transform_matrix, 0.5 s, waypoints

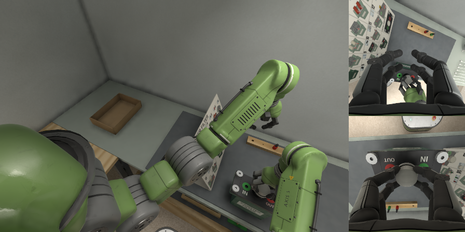R 437 -185 994, 0 0 -100, 2 100 0, 25, tips 20 -20 145, 18 20 145, -18 22 146, -18 -22 146. L 597 -80 1172, 30 -16 -94, 26 -93 24, 18, tips 19 17 147, 18 -17 147, -18 -17 147, -18 17 146. Base. Camera 104 35 1633, 60 31 -74, 46 -89 0
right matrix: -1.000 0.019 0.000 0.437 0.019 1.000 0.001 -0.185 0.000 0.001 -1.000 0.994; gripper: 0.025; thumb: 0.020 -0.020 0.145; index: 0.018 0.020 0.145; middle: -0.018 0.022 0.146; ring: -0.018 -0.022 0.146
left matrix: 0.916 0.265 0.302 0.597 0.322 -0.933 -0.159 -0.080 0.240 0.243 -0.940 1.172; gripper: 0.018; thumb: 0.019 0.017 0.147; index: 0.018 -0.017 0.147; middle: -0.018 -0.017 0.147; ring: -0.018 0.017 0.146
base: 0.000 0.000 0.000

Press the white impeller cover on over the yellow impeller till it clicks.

right matrix: -1.000 0.020 -0.005 0.437 0.020 1.000 -0.002 -0.186 0.005 -0.002 -1.000 0.982; gripper: 0.009; thumb: 0.019 -0.005 0.139; index: 0.018 -0.002 0.136; middle: -0.018 0.000 0.137; ring: -0.018 0.001 0.137
left ring: -0.018 0.016 0.146
